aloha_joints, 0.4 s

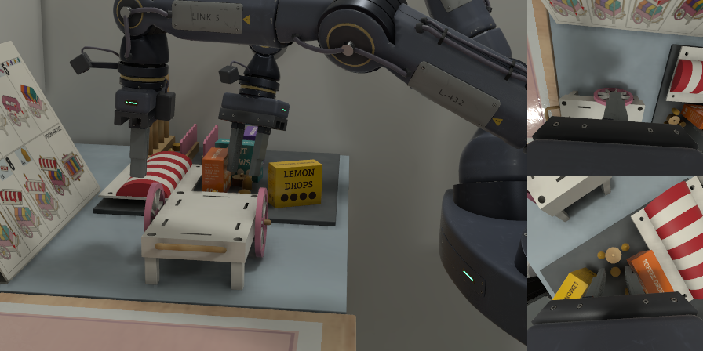R joints 12 25 1 104 -5 39 -64, 479 -257 66, 18 25 -95, 81 -59 0, 35. L joints -24 72 9 28 -28 86 20, 640 -46 123, 7 -1 -100, -18 -98 0, 0. Torso joints 452. Base. Camera 546 1111 444, -7 -96 -28, -100 7 2
[-0.421, 1.254, 0.164, 0.497, -0.490, 1.505, 0.351, 0.00, 0.211, 0.431, 0.010, 1.824, -0.095, 0.687, -1.110, 0.32, 0.452, 0.000, 0.000, 0.000]

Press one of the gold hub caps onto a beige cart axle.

[-0.393, 1.256, 0.155, 0.630, -0.493, 1.375, 0.384, 0.00, 0.243, 0.503, 0.009, 1.847, -0.096, 0.590, -1.137, 0.32, 0.452, 0.000, 0.000, 0.000]
